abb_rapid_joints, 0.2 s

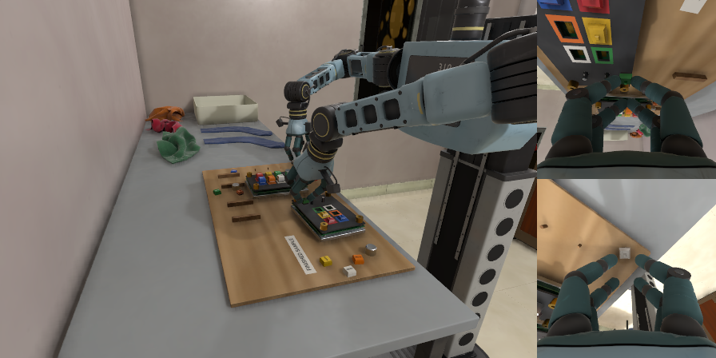R joints 81 98 -98 132 -96 77 -1, 308 -351 43, -4 6 -100, -82 -58 0, 22, tips 19 -19 131, 19 19 131, -19 18 131, -19 -18 131. L joints 100 34 -113 111 -84 42 80, 431 -8 76, 8 -47 -88, 99 13 1, 11, tips 18 13 131, 19 -15 131, -19 -5 131, -19 7 131. Torso joints 651. Base. Camera 693 629 403, -25 -89 -39, -96 27 0
T_ROB_R: MoveAbsJ [80.9,98.2,-97.6,132.4,-96.0,76.9,-0.8], vmax, fine, tool0;
T_ROB_R: g_MoveTo 21.8;
T_ROB_R: Set_thumb [19.1,-19.1,131.2];
T_ROB_R: Set_index [18.6,18.9,131.2];
T_ROB_R: Set_middle [-18.6,18.5,130.9];
T_ROB_R: Set_ring [-18.6,-18.3,130.8];
T_ROB_L: MoveAbsJ [99.9,33.9,-113.1,110.8,-84.3,42.3,80.1], vmax, fine, tool0;
T_ROB_L: g_MoveTo 11.4;
T_ROB_L: Set_thumb [18.2,12.9,130.9];
T_ROB_L: Set_index [18.6,-14.8,131.0];
T_ROB_L: Set_middle [-18.6,-5.2,130.6];
T_ROB_L: Set_ring [-18.6,7.5,130.6];
Set_torso [650.5];
Set_base [0.0,0.0,0.0];

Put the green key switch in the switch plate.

T_ROB_R: MoveAbsJ [80.9,98.1,-97.6,132.4,-96.1,76.9,-0.8], vmax, fine, tool0;
T_ROB_R: Set_thumb [19.1,-19.5,131.6];
T_ROB_R: Set_index [18.6,18.9,130.8];
T_ROB_R: Set_middle [-18.6,18.3,130.8];
T_ROB_R: Set_ring [-18.6,-18.2,130.8];
T_ROB_L: MoveAbsJ [100.7,38.0,-115.1,117.2,-85.1,41.3,78.7], vmax, fine, tool0;
T_ROB_L: g_MoveTo 0.0;
T_ROB_L: Set_thumb [18.2,10.5,129.2];
T_ROB_L: Set_index [18.6,-10.2,128.8];
T_ROB_L: Set_middle [-18.6,-0.9,128.6];
T_ROB_L: Set_ring [-18.6,3.0,128.7];
Set_base [0.0,-0.1,0.0];
